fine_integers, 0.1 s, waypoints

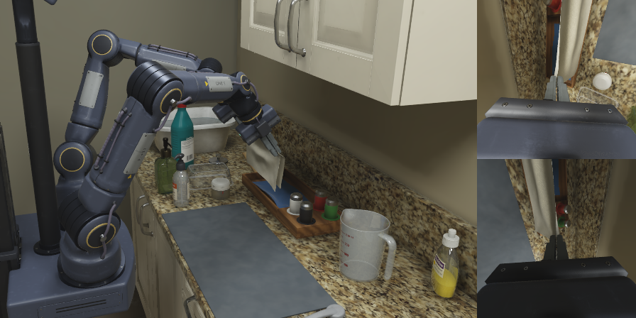R 578 -65 248, 56 0 -83, 83 -1 56, 2. L 581 150 248, 57 0 -82, -82 1 -57, 2. Base. Camera 3 -1282 717, 34 88 -35, 94 -35 2
57774,-6497,24813,18917,18675,5801,202,58139,14966,24800,-18662,18849,-5849,220,0,0,0

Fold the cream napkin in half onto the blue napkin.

63541,-863,23593,18381,18291,6349,0,63779,20597,23668,-18304,18403,-6352,464,42,-52,8
